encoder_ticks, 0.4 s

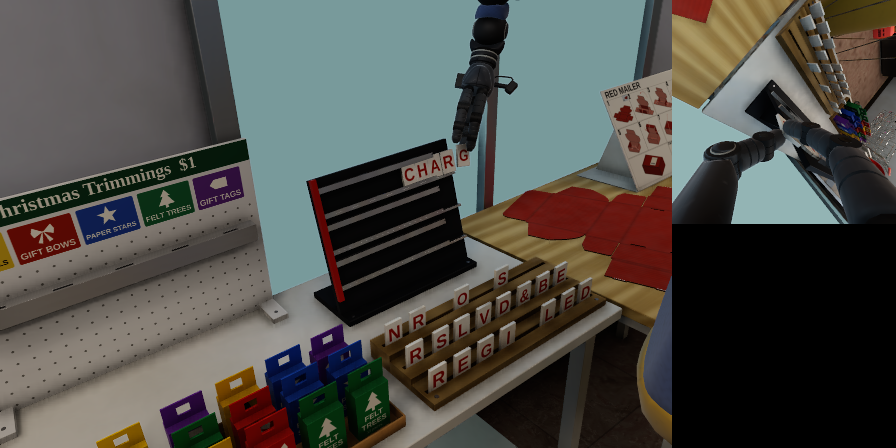R joints 99 61 -112 82 -71 39 -8, 757 -478 250, -13 53 -84, -48 70 52, 22, tips 0 -10 175, 15 8 176, -15 63 178. Torso joints 845. Camera 78 490 627, 69 -58 -43, -67 -74 -9
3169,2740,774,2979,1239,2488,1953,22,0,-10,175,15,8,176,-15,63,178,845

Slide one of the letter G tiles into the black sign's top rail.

3151,2748,810,3028,1277,2445,2038,8,0,1,171,15,-10,167,-15,63,178,845
